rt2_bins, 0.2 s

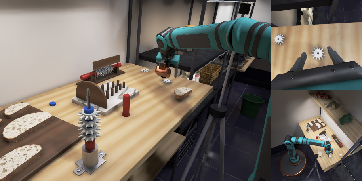R 528 -494 53, 0 -47 -88, -100 0 0, 72. Base. Camera 287 556 430, 34 -84 -42, -92 -40 6

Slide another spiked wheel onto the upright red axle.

0 128 128 114 128 128 128 89 128 128 128
